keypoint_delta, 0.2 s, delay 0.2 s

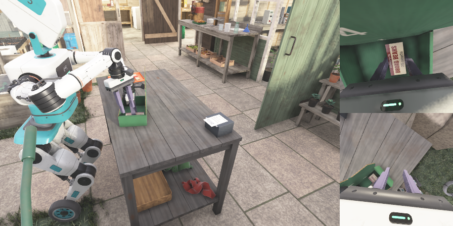R -205 488 812, 13 99 2, -67 10 -73, 49. L -216 667 1018, 9 100 1, 11 0 -99, 57. Base. Camera 689, 0 54 84, 100 -1 0

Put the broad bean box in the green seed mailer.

R500500500 L499503500502500485498500515 B500500500
